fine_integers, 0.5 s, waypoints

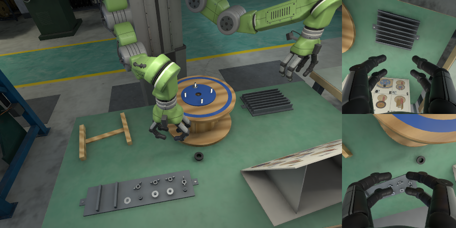R 431 -186 150, -1 1 -100, 60 80 0, 27, tips 18 -21 131, 18 21 131, -18 20 130, -18 -21 131. L 428 365 210, -1 0 -100, 9 100 -1, 55, tips 18 36 147, 18 -36 147, -18 -36 147, -18 36 147. Base. Camera 841 -327 660, -68 25 -68, 42 90 -9
43097,-18588,14965,-9915,-29653,-100,2658,1825,-2115,13070,1843,2144,13099,-1842,2034,13025,-1842,-2119,13089,42837,36464,20988,-1344,-31304,76,5549,1838,3585,14655,1842,-3564,14676,-1842,-3569,14658,-1842,3557,14658,0,0,0

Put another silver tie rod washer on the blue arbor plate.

54730,-31631,5479,-9968,-29781,-47,2651,1826,-2109,13071,1842,2168,13100,-1842,2024,12958,-1842,-2093,13073,42859,36402,20987,-1344,-31296,73,5567,1838,3566,14636,1842,-3562,14679,-1842,-3602,14662,-1842,3591,14662,-4,-4,0
